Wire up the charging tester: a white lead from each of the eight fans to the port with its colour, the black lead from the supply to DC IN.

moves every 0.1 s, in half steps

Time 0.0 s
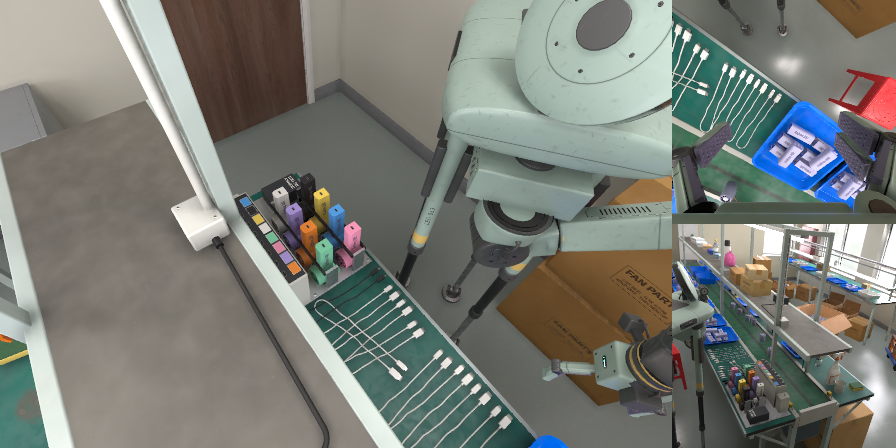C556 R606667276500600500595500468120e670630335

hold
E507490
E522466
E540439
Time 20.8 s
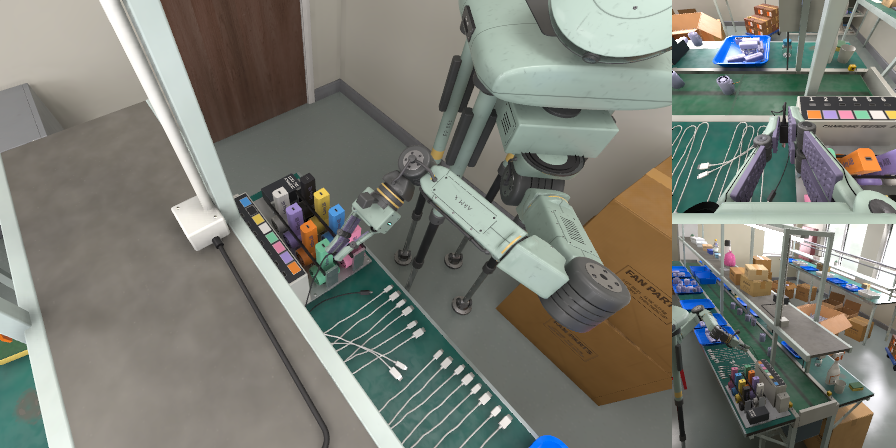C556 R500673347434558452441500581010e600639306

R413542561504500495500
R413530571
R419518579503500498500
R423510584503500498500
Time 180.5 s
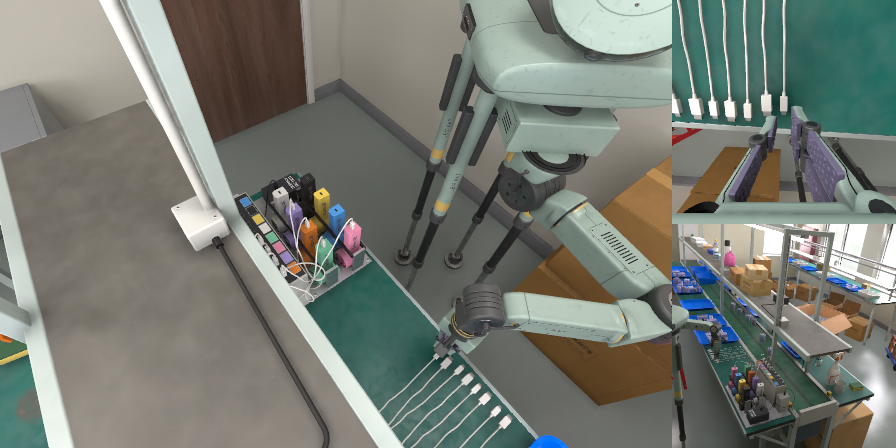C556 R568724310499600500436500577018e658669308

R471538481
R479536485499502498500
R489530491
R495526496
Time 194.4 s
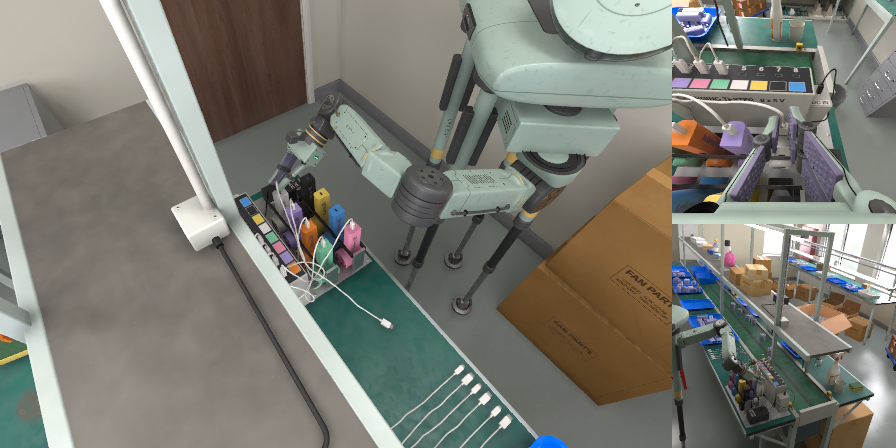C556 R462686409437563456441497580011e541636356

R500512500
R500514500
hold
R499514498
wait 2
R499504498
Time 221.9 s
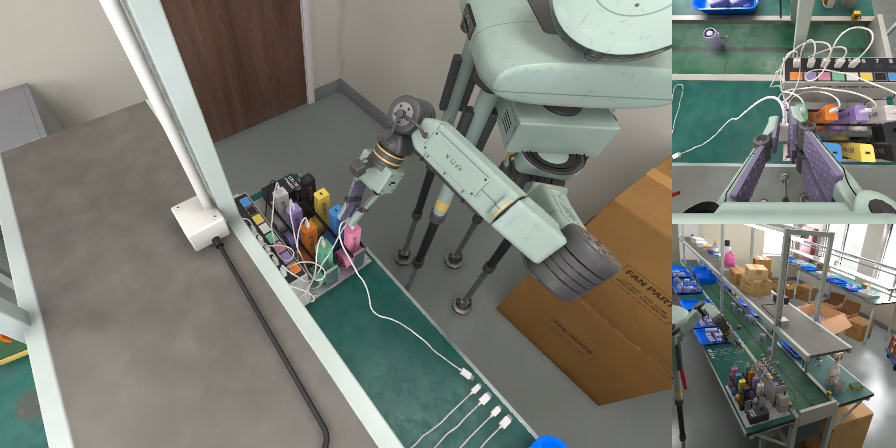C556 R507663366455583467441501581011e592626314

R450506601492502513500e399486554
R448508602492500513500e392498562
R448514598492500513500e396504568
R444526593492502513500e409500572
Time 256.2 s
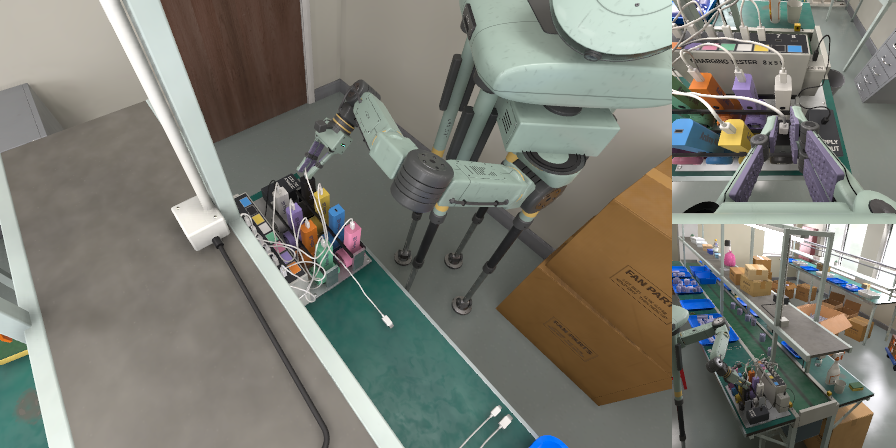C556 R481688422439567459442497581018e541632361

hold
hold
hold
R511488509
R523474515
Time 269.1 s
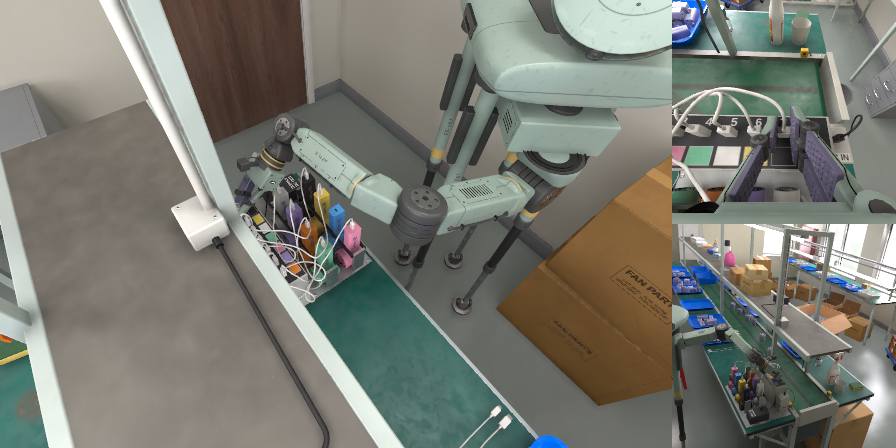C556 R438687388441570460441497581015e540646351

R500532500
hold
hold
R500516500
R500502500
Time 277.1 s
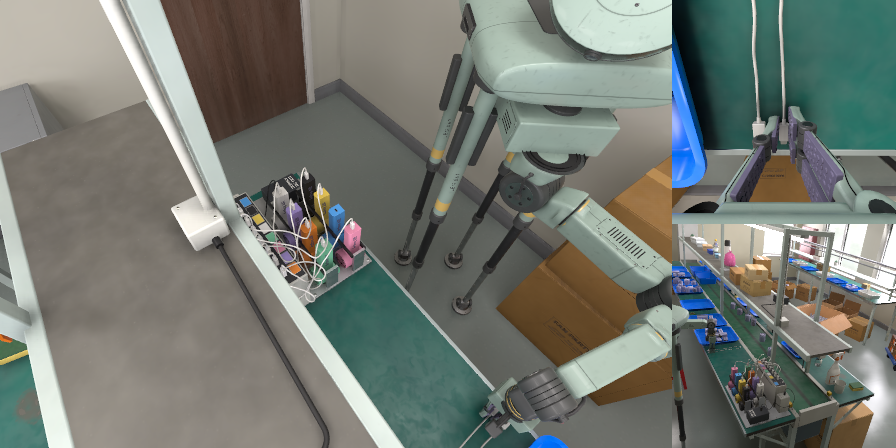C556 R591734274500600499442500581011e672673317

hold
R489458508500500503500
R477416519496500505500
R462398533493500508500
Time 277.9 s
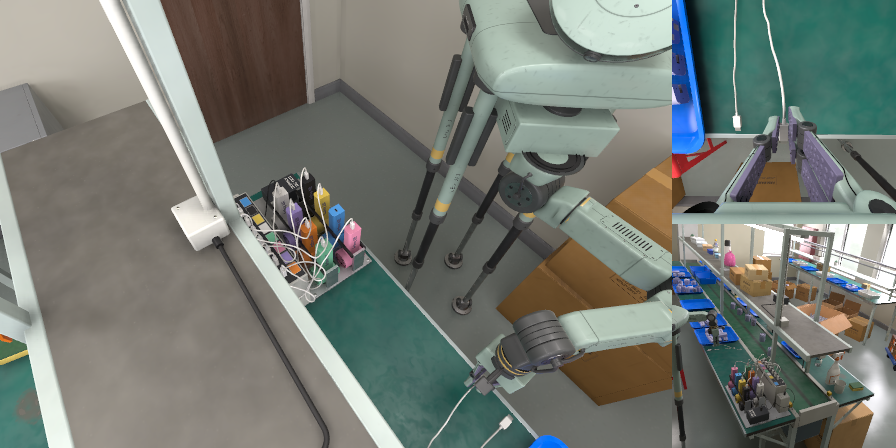C556 R575707288489599491441501581011e669663315

R427432563492500513500
R429434562492500513500
R426434562492500513500
R424434563492500513500
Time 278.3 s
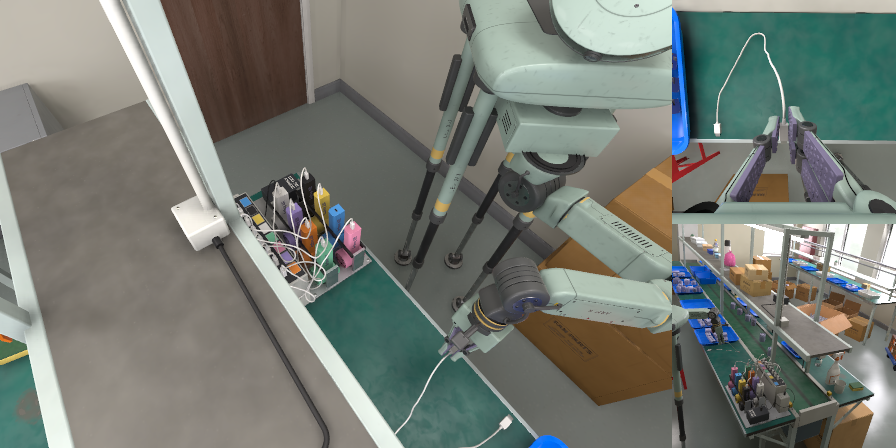C556 R560692301480597485441500581011e661655311

R427434563492500513500
R429434562491500514500e443460483
R426434564491502514500
R424434566491502514500
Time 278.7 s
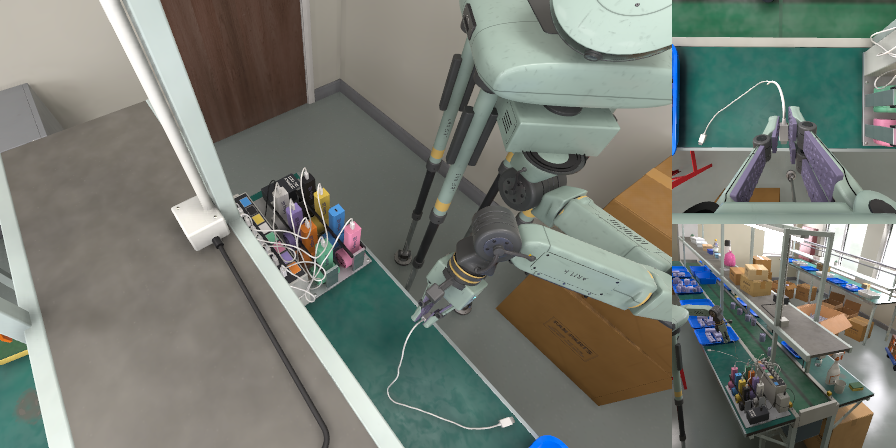C556 R545679314471593479441500581011e649646307

R425438567492500513500
R427442573492500513500
R430448576491500514500
R431456582491500514500e419454505
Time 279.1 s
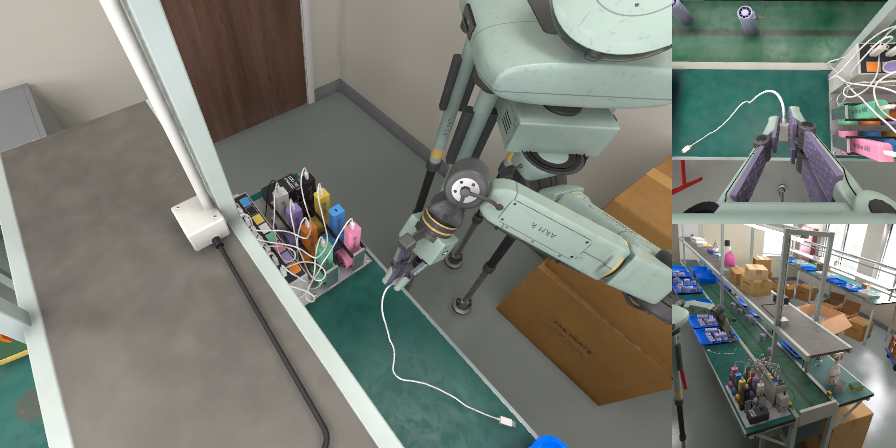C556 R530667329463589472441500581011e634634307

R436466589492502513500e402480498
R438478598492502513500e391486500
R443488599489500513500e385494505
R447496603491500514500e385482519
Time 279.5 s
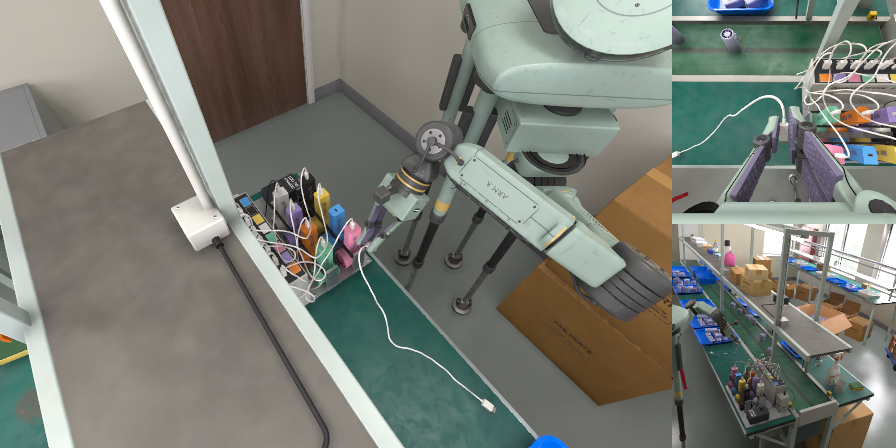C556 R517663350455583467441500581011e612630308

R450502604492500513500e386486527
R451508605492500513500e381488537
R451514605489502513500e385482549
R449526597491502511500e389494552
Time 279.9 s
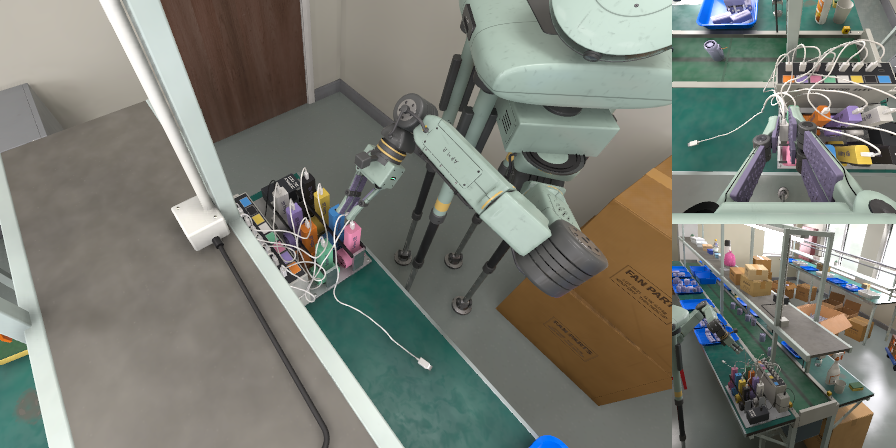C556 R507665371448576461441501581011e588626316

R447536586494500512500e389514552
R444556573495500511500e401522550
R447570556494502509500e421520545
R460580537496502505500
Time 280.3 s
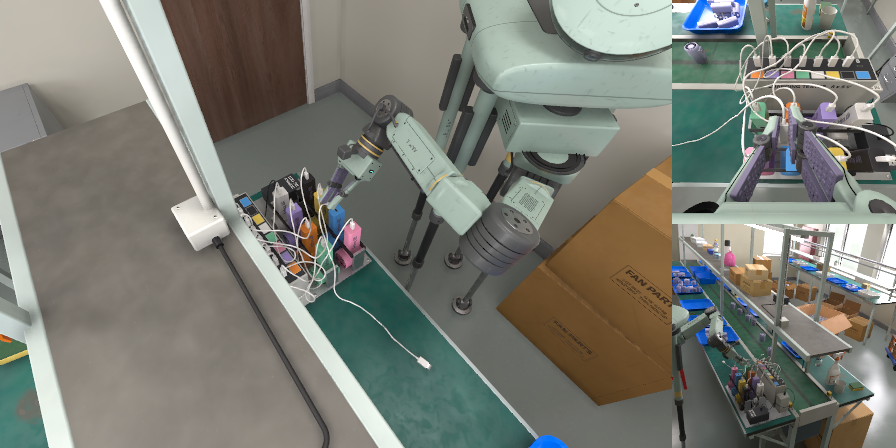C556 R496677385443571458441500581011e567629326

R471580521
R486552508
R496520501
hold
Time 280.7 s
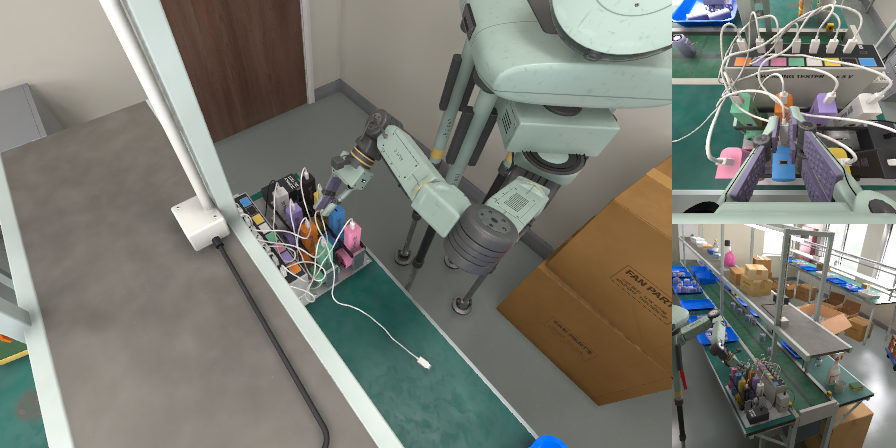C556 R493686387443571459442500581011e562633329

hold
hold
hold
R500512500
R502524503
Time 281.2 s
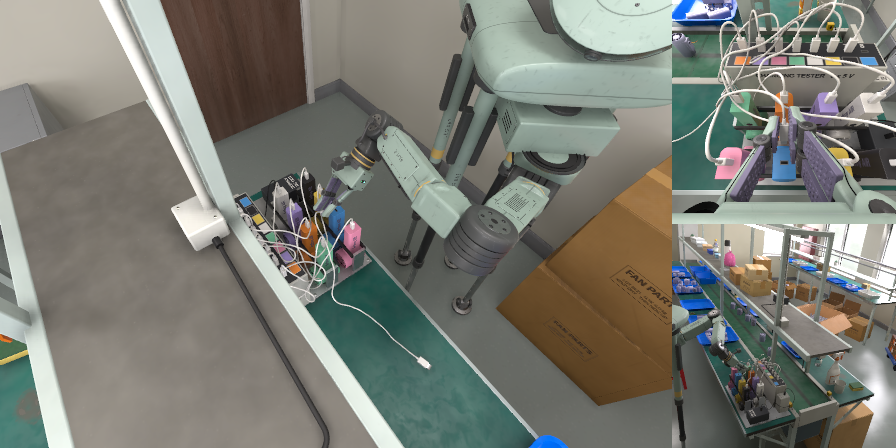C556 R493687387443571459441500581011e562633329

R509518509
R517500513
R521490515
R529490519
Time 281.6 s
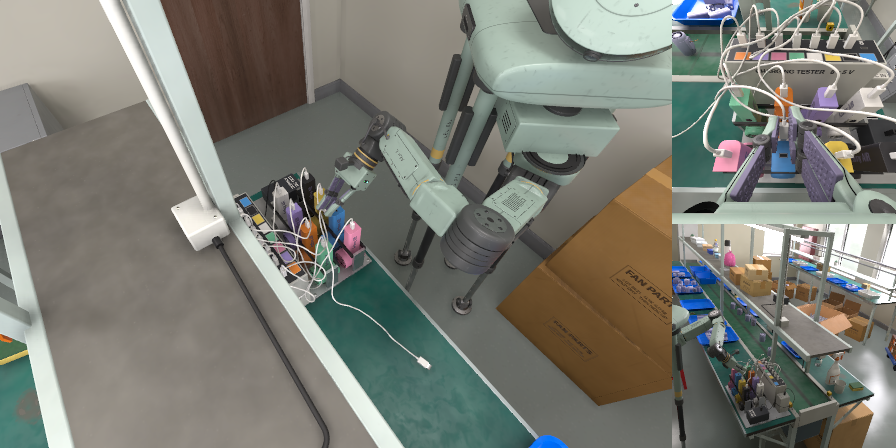C556 R496688389442570458441500581011e561633329

R527486520500500497500
R525482517499500498500
R522482516
R521490515500502500500
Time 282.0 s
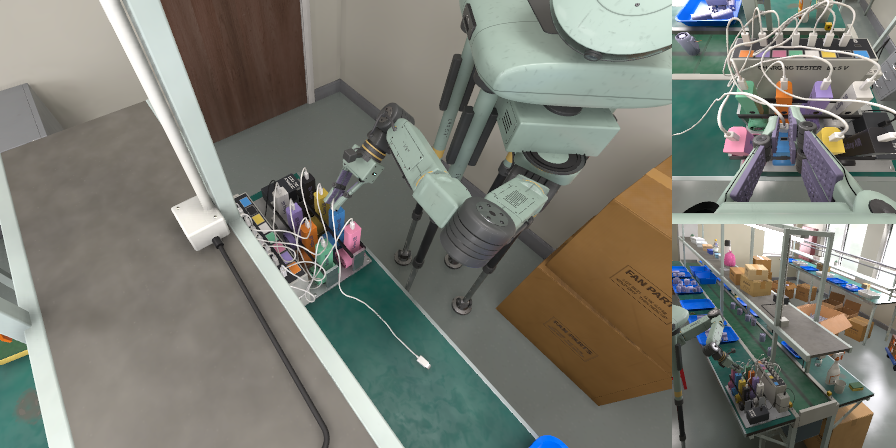C556 R501685392442570458441500581011e560631331

R510498507
hold
hold
hold
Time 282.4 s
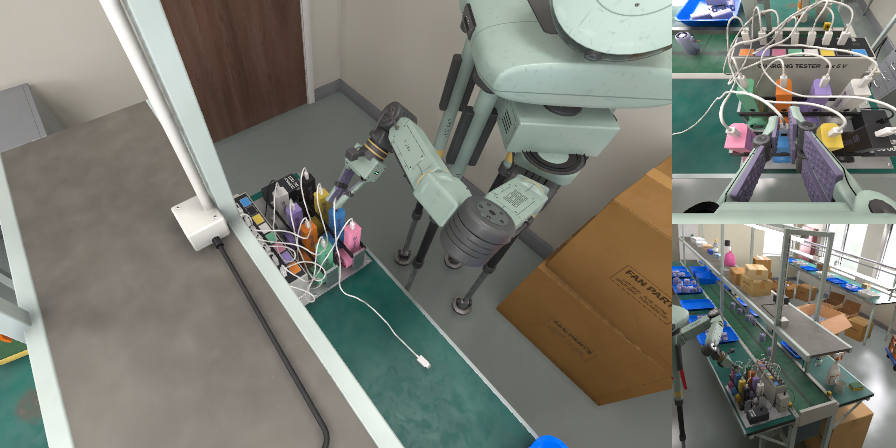C556 R501685393441569458442500581011e560631331

hold
R500504500508498494500
R501506502516496488500
R501506502515496489500
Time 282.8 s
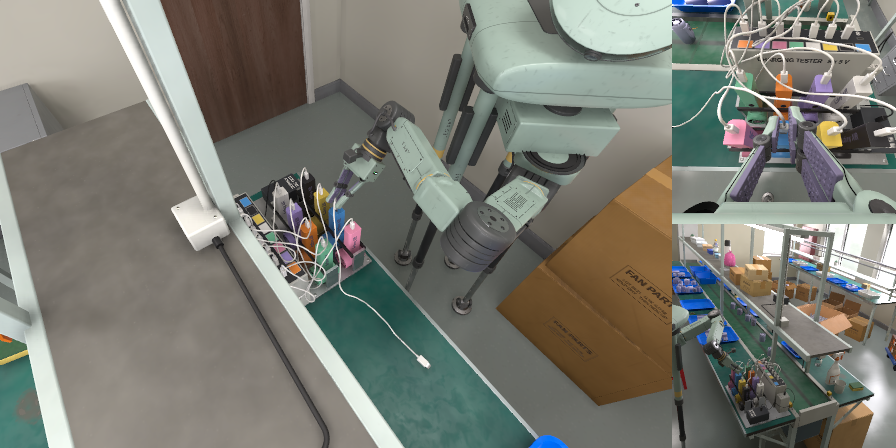C556 R502685393446575462440497580011e561633330

R500502500
hold
hold
R500504500
R500508500
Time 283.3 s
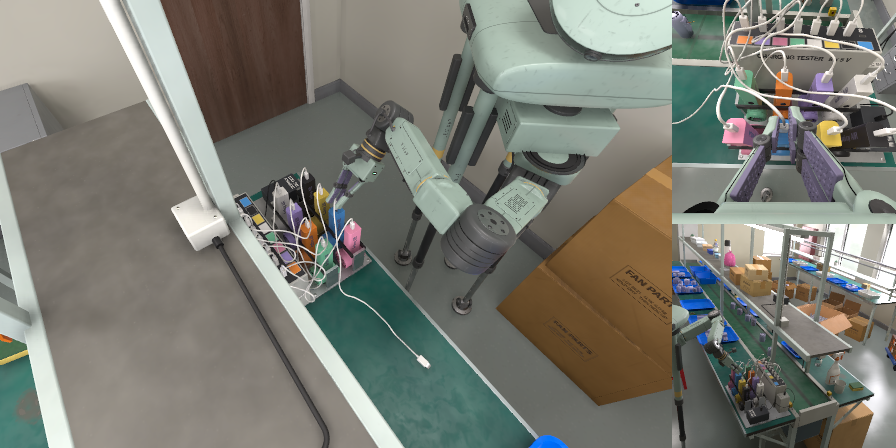C556 R501686393447576463440497580011e561634329

R500510500
R500510500
R500510500
hold
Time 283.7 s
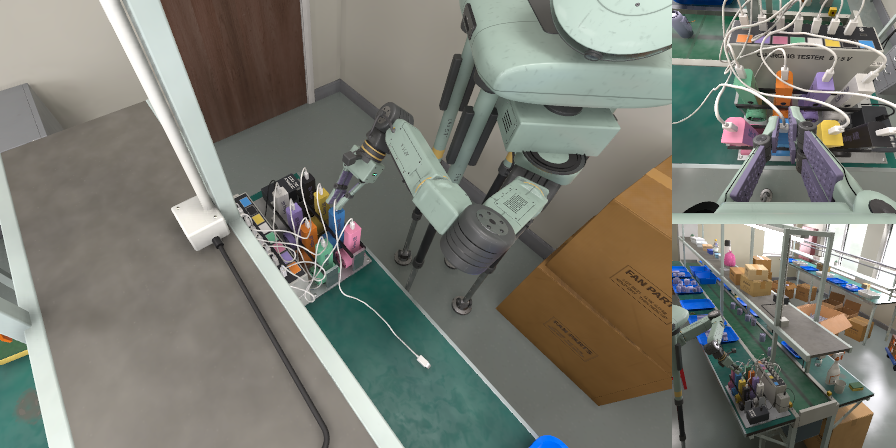C556 R502687393446575463440497580011e561634329

R500508500
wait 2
R500516500
R500524500
R500528500
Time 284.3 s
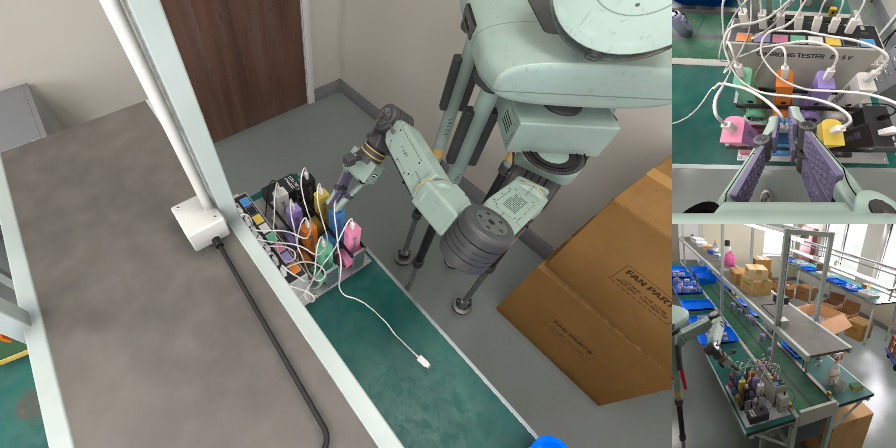C556 R502688393446575462440497580011e560634329

R500530500
R500532500
hold
hold
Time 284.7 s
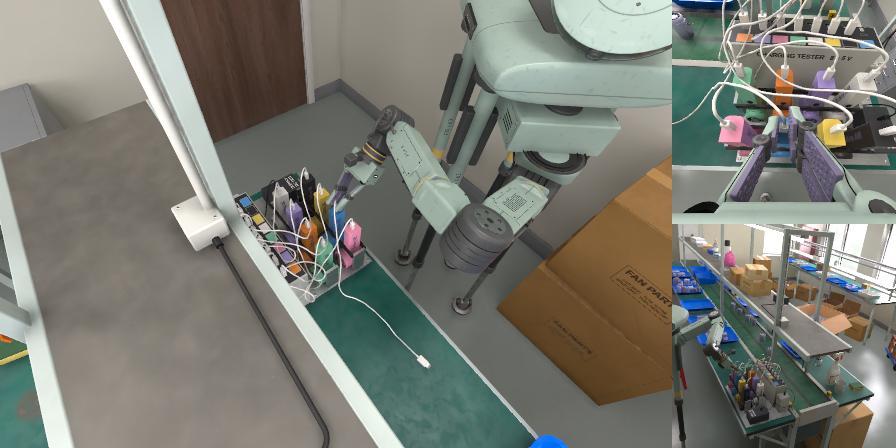C556 R502688393445574461440497580011e560634330

hold
R499514498
R499502498
R499500498
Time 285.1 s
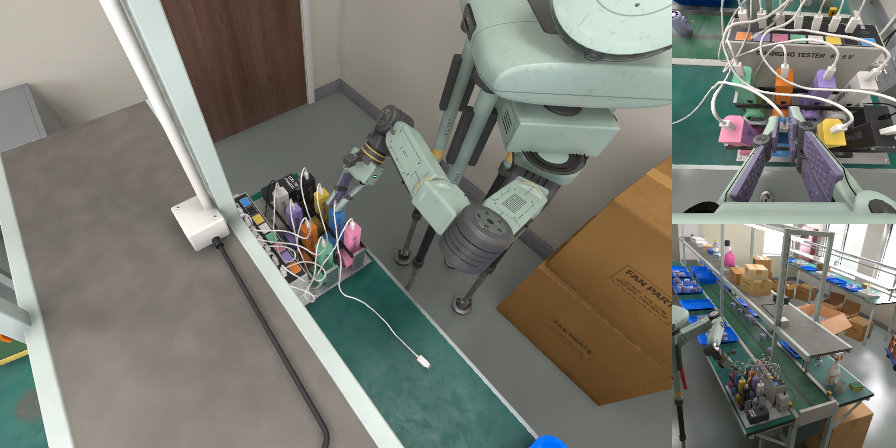C556 R502688393446575462440497580011e560634329

R500500500
hold
hold
R500502500
R499504498500500500510
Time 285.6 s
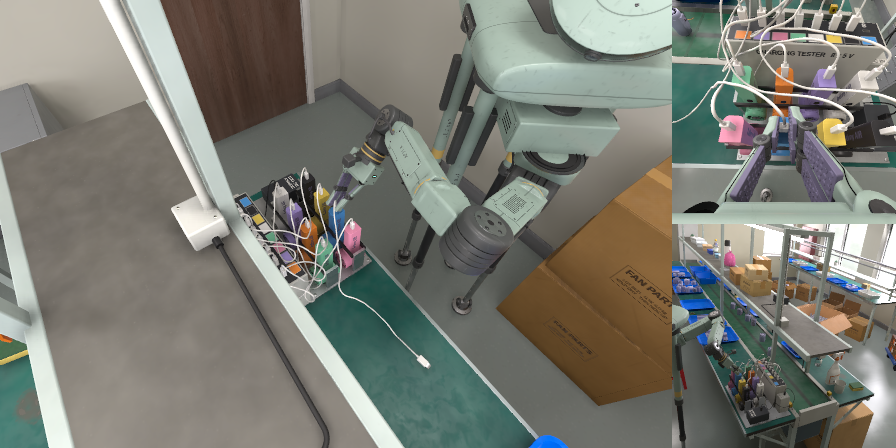C556 R502688393446576463440497580011e560635329

hold
hold
hold
hold
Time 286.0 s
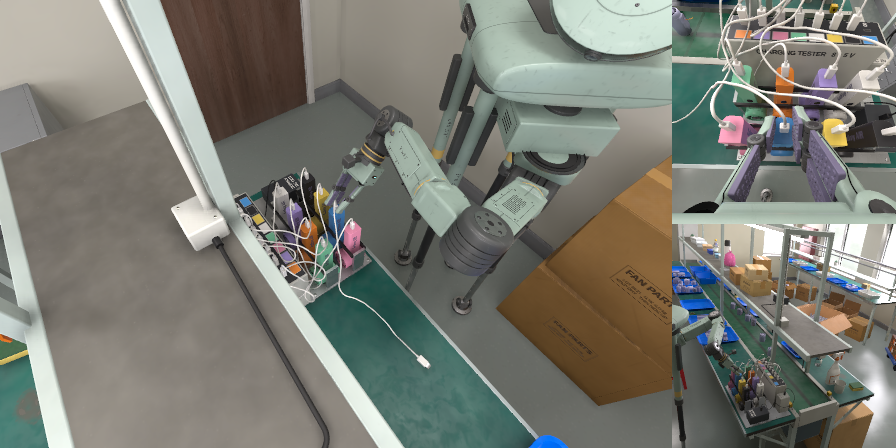C556 R501689392446576463440497580021e560635329

hold
R510486507
R521470515
R529454516500504500500
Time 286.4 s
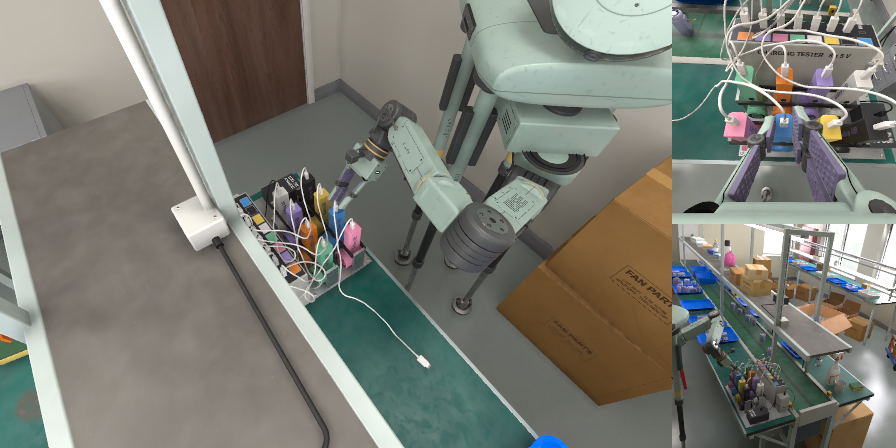C556 R504685394446576463440497580021e560633330

R533442511500508497500
R538432494502516493500
R542430476506522491500e558504450
R545438450506528488500e577530426
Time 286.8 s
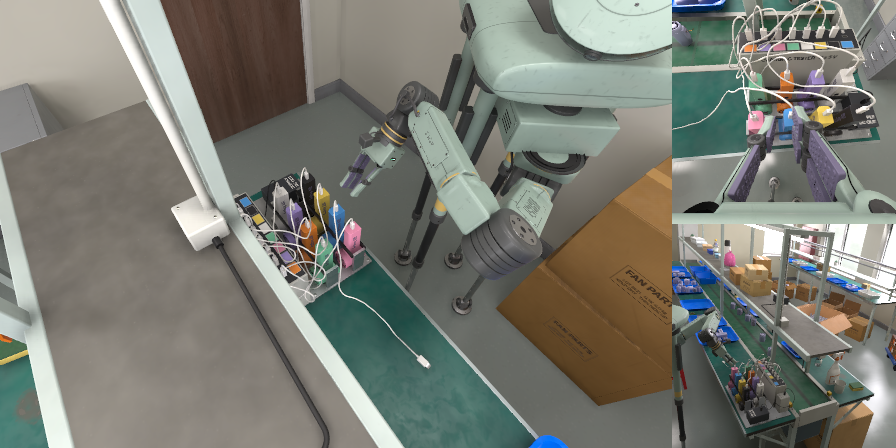C556 R512671392446579472451497587021e568630324

R546452427507532485500e596546418
R547472409505536484500e626544415
R547490401505536484500e630556424
R548508396503536483500e636562438
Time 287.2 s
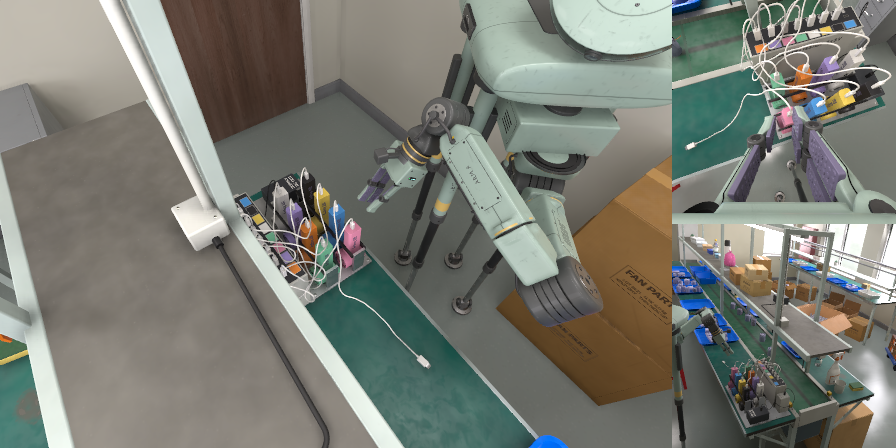C556 R522666374450586489474498596021e592640308

R547520399503534483500e627564454
R547532399501534482500
R547540401500536483500
R543550406499536481500e591566488
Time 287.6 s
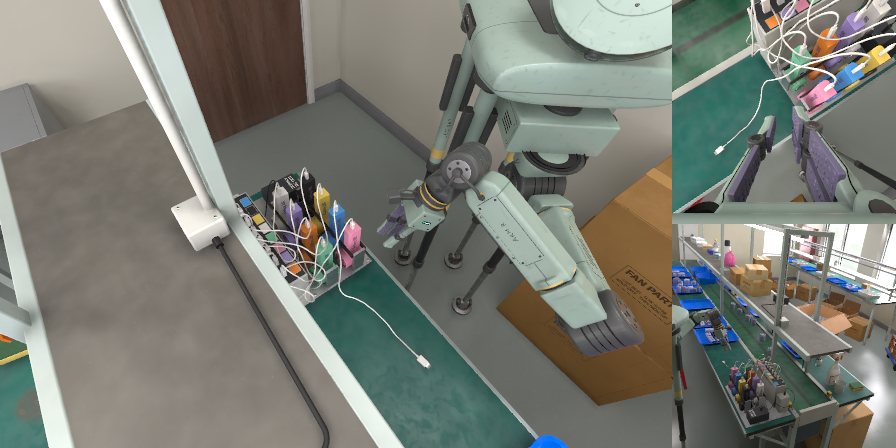C556 R532673353459591501499498600021e615656300

R543556409497536482500e588544498
R544558411496536481500e574538503
R543560414494536482500e572520507
R540562416494534482500e563512508
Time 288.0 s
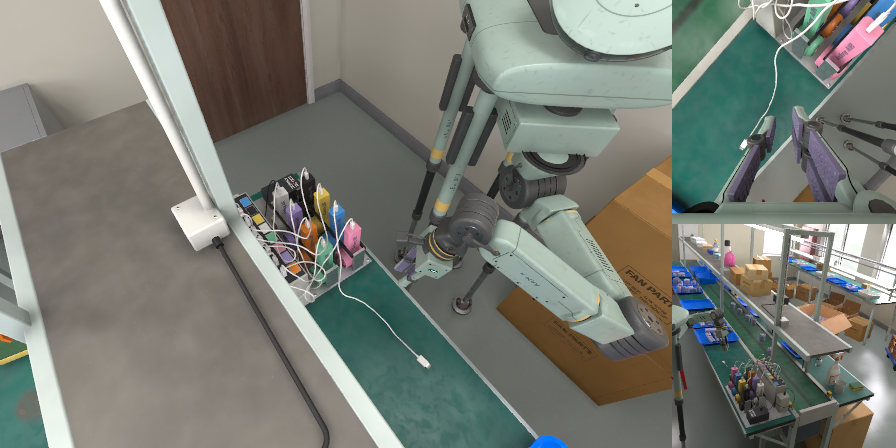C556 R541685335472596508524499597021e632665301

R542562412493536483500e563492511
R541562418491536484500e550500511
R543564416491536484500e543490511
R541568418490536483500e531488509
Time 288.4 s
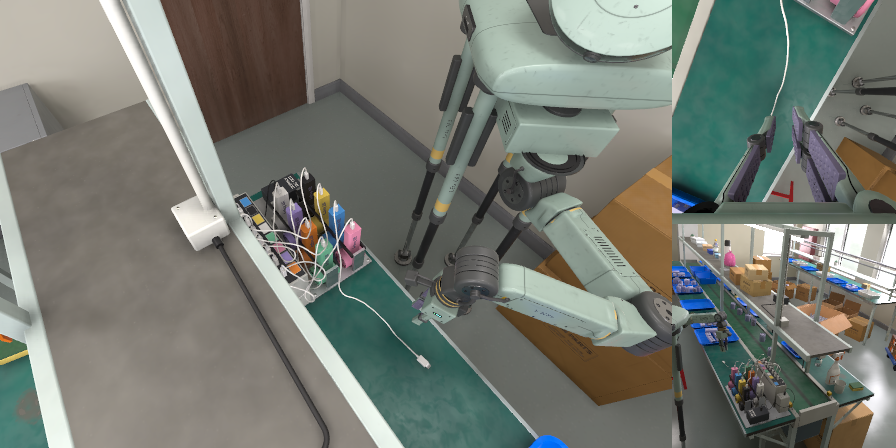C556 R549698318486599509548499588021e643665303

R540570419488536484500e528494507
R535578430488534487500
R531582440489532488500
R521582457490528490500
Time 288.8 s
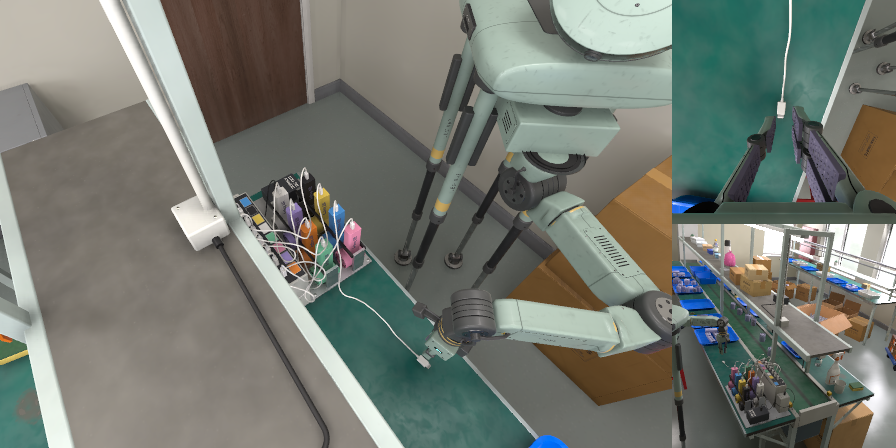C556 R556714304497600504567500574021e648667304

R516578471491522491500
R508548487494512495500
R502518496
hold
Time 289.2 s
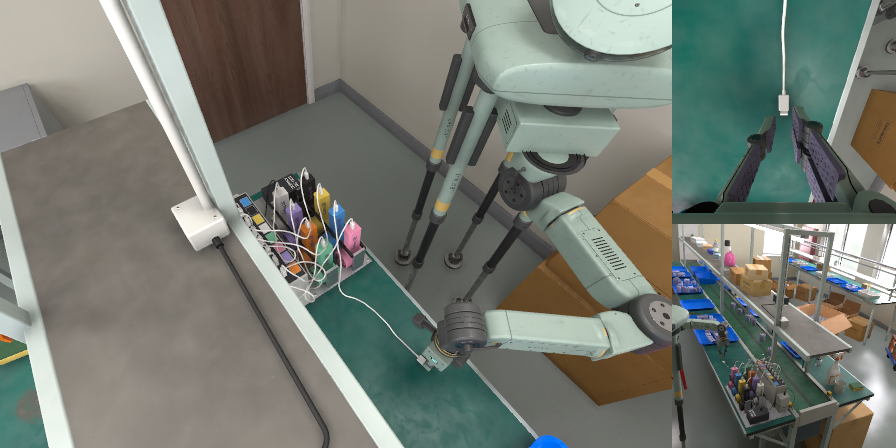C556 R558723301500600501573500569021e648670304

hold
R487516512
R476532525
R474540526
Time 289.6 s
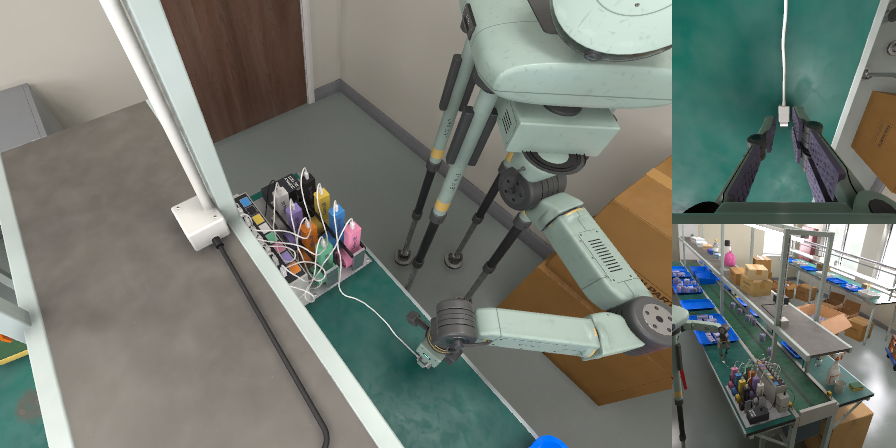C556 R555727304500600500573500569021e646671304

R481534519
R490528510
R496524505
R498518501
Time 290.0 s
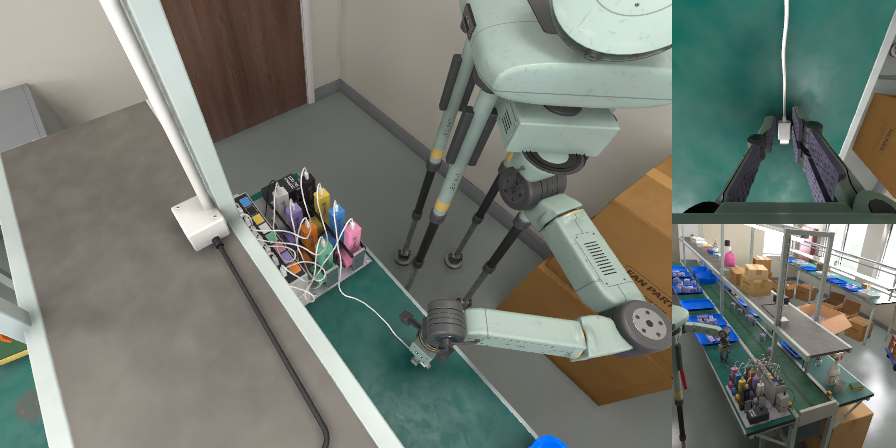C556 R553733306500600500572500569021e643674303

R498512501
hold
hold
R500500500500500500479
hold
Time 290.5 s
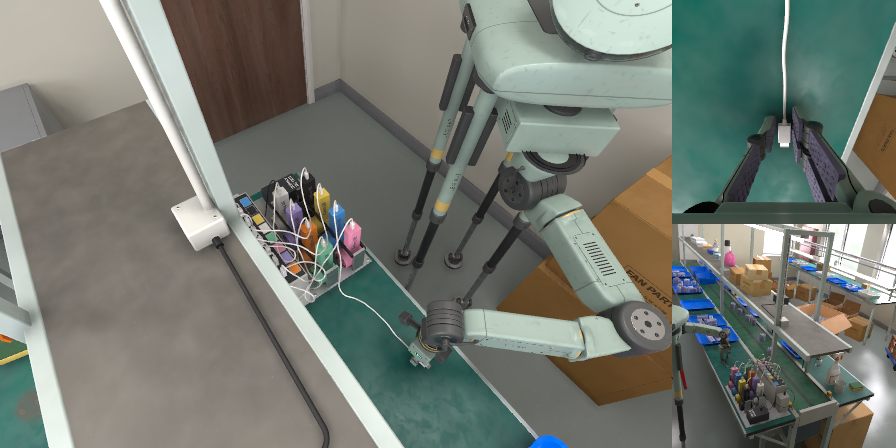C556 R553734306500600500572500569021e643675303

hold
hold
hold
hold
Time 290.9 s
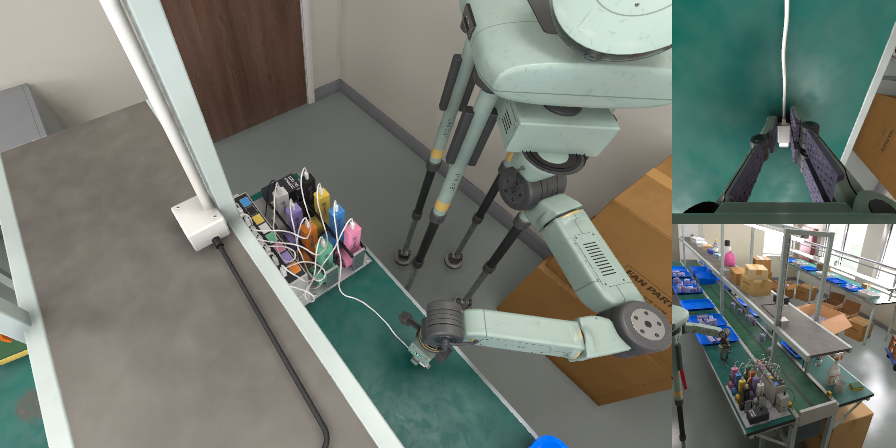C556 R553734306500600500572500569015e643675303

hold
hold
hold
hold
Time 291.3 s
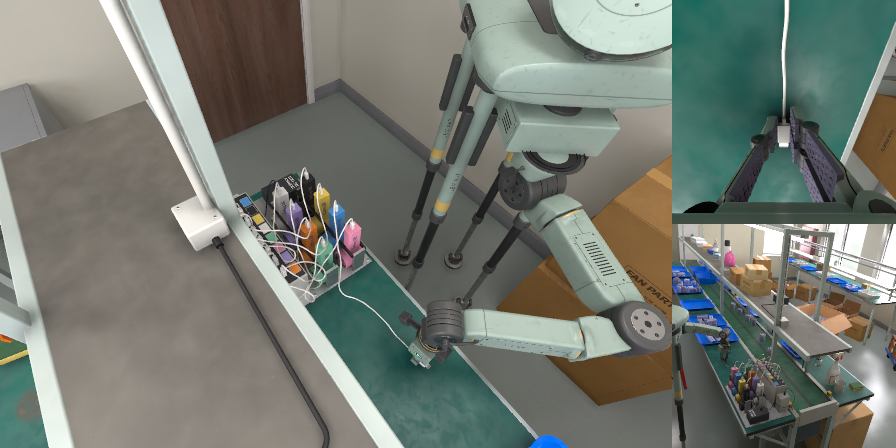C556 R553734306500600500572500569015e643675303

R494456505502494503500
R486412508504488505500e492470496
R472390513505484506500
R463396517508480507500
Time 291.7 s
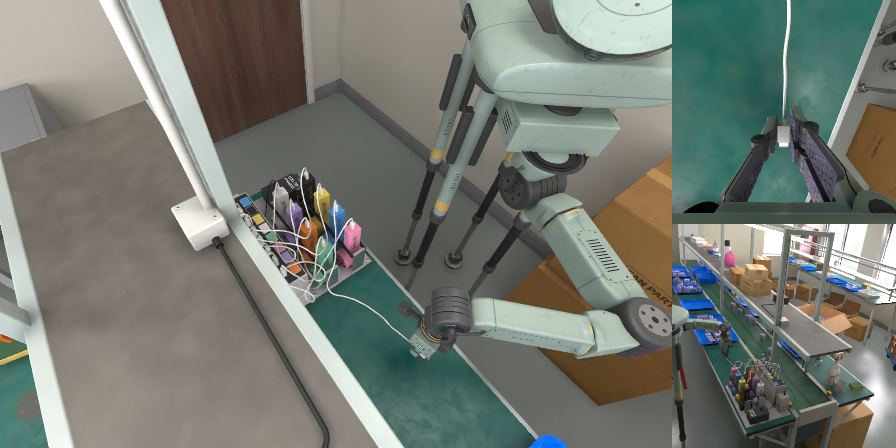C556 R549717308496600503566501575015e642670302

R454400521509478509500
R446402525510476510500
R441402528508474511500
R443406527507474512500
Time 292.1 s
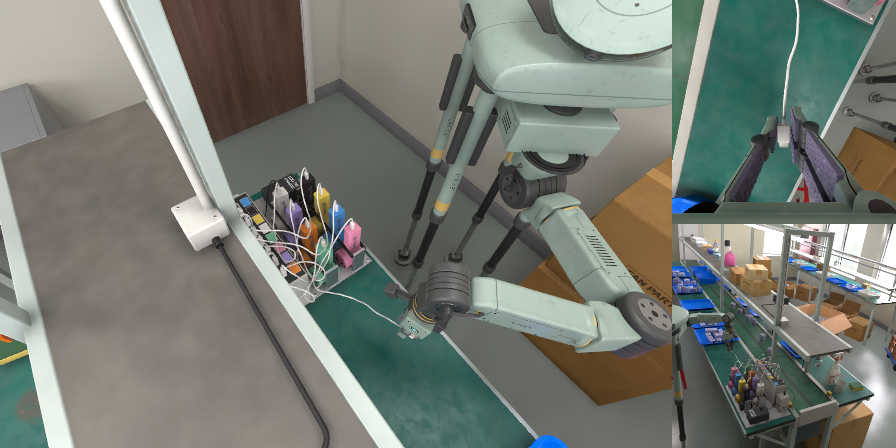C556 R538697313488599507552500586015e633661301

R441406528507474512500
R442410530508476514500
R438412533506476515500
R436416537505476514500e451460504
